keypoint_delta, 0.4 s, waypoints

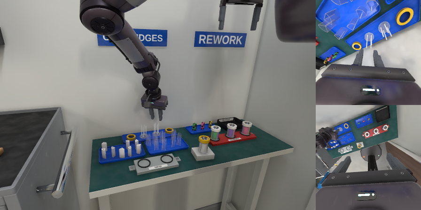R 286 -58 683, 0 100 0, 100 0 8, 110. L 0 340 761, 11 94 32, -94 0 34, 30. Base. Camera 439, 1 34 94, 100 -2 0

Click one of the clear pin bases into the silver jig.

R500500500500500500500500500 L500508501499500501499500501 B500500500
